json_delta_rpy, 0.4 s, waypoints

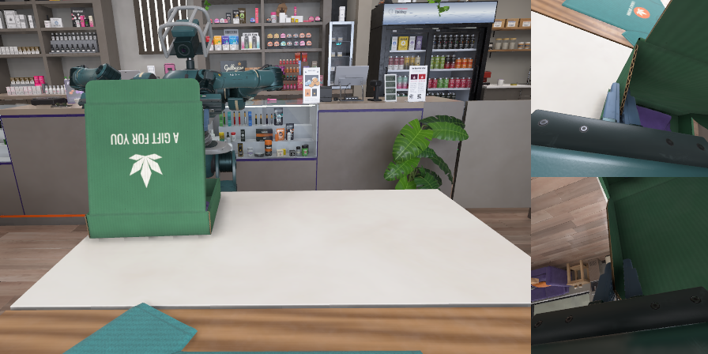R 689 -164 312, 72 -2 -70, 5 100 2, 13. L 680 165 308, 79 9 -60, 13 -99 3, 3. Base. Camera 1717 365 472, -95 -1 -30, -1 100 -2

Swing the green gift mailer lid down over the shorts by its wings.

{"right": {"position": {"x": -19.7, "y": 2.9, "z": -9.8}, "rotation": {"roll": 1.3, "pitch": -1.6, "yaw": -2.5}, "grip": 0.09}, "left": {"position": {"x": -23.8, "y": -1.6, "z": -13.3}, "rotation": {"roll": -0.4, "pitch": -6.0, "yaw": 1.1}, "grip": 0.04}, "base": {"forward": -0.2, "left": -0.1, "turn_left": 0.0}}
